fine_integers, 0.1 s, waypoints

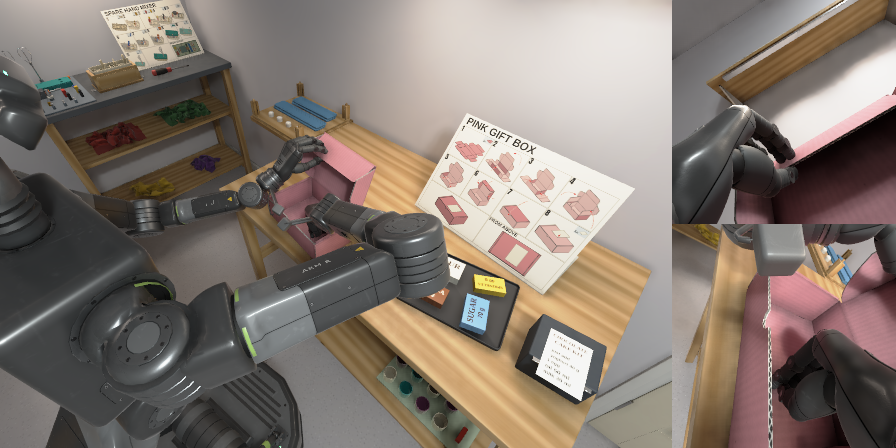R 491 -53 836, 5 5 -100, 62 78 7, 0, tips 11 46 119, 23 47 125, 1 52 124, -12 51 122, -27 53 110. L 617 12 1012, 91 -38 -17, -15 7 -99, 8, tips 14 -34 125, 21 -55 125, 6 -58 125, -12 -58 122, -28 -60 109. Base. Camera 12 -474 1530, 56 41 -72, 58 -81 0
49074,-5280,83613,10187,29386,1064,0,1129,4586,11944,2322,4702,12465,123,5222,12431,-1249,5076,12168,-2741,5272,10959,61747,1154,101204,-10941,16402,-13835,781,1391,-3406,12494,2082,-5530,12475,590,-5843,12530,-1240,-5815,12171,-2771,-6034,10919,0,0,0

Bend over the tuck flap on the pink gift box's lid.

48424,-5747,82013,10228,29534,742,0,1133,4338,12036,2399,5085,12558,120,5331,12733,-1245,5133,12175,-2742,5354,10960,61049,1269,101704,-11134,16607,-13735,2091,1562,-2632,12232,2033,-7051,12441,141,-5861,12004,-1241,-6978,12163,-2768,-7184,10922,-11,-9,-8
